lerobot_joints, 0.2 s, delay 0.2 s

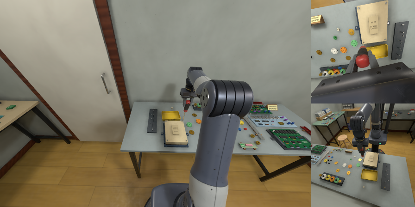R joints 6 35 62 0 82 166, 573 -53 1042, 0 -1 -100, -14 99 -1, 31. Torso joints 469. Base. Camera 26 155 1505, 77 1 -64, 2 -100 0
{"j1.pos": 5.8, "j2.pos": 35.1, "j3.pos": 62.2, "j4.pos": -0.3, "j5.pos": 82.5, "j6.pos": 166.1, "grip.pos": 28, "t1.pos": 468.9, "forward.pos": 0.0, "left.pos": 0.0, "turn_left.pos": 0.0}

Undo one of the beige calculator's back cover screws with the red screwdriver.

{"j1.pos": 5.6, "j2.pos": 36.5, "j3.pos": 62.5, "j4.pos": -0.3, "j5.pos": 80.9, "j6.pos": 166.2, "grip.pos": 20, "t1.pos": 468.9, "forward.pos": 0.0, "left.pos": 0.0, "turn_left.pos": 0.0}
